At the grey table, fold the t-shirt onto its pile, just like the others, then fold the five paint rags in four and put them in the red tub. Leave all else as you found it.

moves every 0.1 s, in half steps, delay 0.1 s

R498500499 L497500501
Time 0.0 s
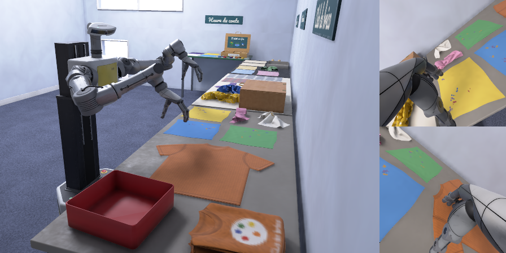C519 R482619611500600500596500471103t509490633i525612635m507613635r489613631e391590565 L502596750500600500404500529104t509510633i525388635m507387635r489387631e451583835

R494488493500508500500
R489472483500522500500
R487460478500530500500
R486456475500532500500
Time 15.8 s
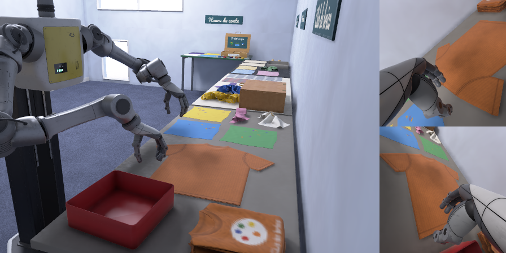C519 R464623499500600500588500547049t513519634i525586635m506582635r489583631e366584444 L482612603500600500408500539049t513481634i525414635m506418635r489417631e431575697

R497520501t500497500i500499500m500499500 L473532475500506500500t500498500i500504500
R498520499t500506499i500497499m500497499 L473530475498506499500t500494499i500503499m500503499
R498520499t500500501i500499500m500499500r500499500 L475530476498504499500t500501500i500501500m500501500r500501500
R498518499t500503500i500499500m500499500 L474532473500504500500t500498500i500501500
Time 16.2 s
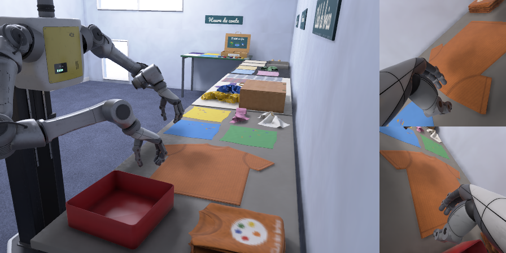C519 R464627499500600500589500547039t514523634i525579635m506578635r489580631e365586445 L476619597500600500410500544037t514475633i525422635m506422635r489420631e429583692

R497520501t501511498i500493499m500497499 L474532473500506500500t500502501m500499501
R497520501t500500499i500499500m500501500 L473530475500506500500m500499500
R497520501t499497501 L475530476500506500500
R497520501t499494501 L477532476500506500500
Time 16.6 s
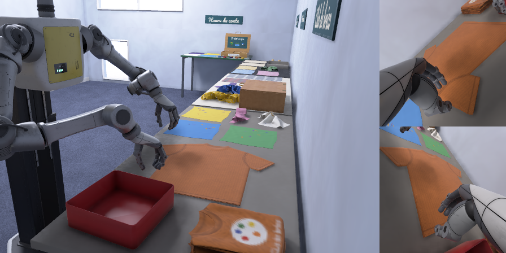C519 R464631499500600500589500547030t515529633i525575634m506576634r489579631e364587446 L471624591500600500412500547039t514477634i525422635m506421636r489421631e427588689

R500522500 L484536485e495512490
R500522500t500499500 L493538495
R497522501 L497540501
R497524501 L497540501
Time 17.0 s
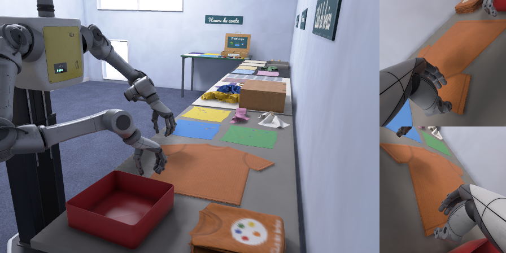C519 R464636500500600500588500547039t514523634i525578635m506579635r489579631e364589448 L468633588500600500413500549040t514477634i525422635m506421635r489421631e425592686

R498524499 L497540501
R498522499 L499536502
R497514501 L499522502
hold
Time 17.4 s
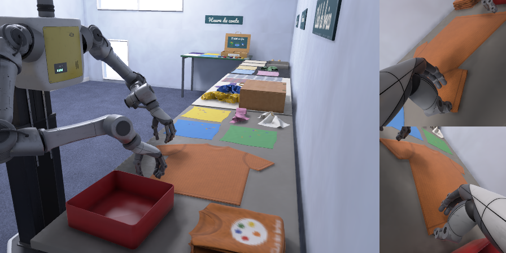C519 R464640499500600500589500547039t514523634i525578635m506579635r489579631e363591449 L468640588500600500413500549040t514477634i525422635m506421635r489421631e422594686

R499502502 L498502499
hold
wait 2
L496502500
R500500500
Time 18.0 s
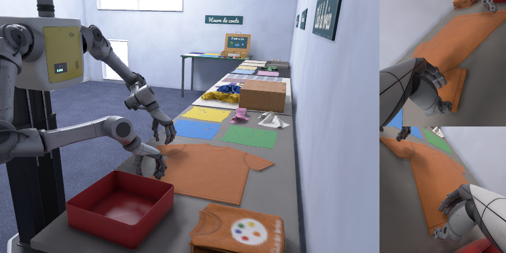C519 R464641500500600500589500547039t514523634i525578635m506579635r489579631e363591449 L468641588500600500413500549040t514477634i525422635m506421635r489421631e422595686

hold
hold
hold
R499508502 L500508500
R501514503 L500514500
